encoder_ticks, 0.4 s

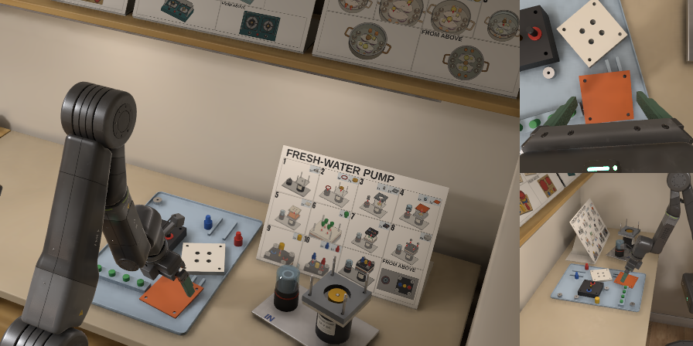R joints 10 39 123 -103 6 114, 483 -81 52, 31 -15 -94, -37 -93 3, 110. Torso joints 533. Base. Camera -711 -540 1219, 81 17 -56, 23 -97 4
2161,2488,3448,872,2113,3341,110,533,0,0,2048

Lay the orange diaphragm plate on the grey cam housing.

2109,2489,3439,1134,2138,3174,110,533,0,0,2048
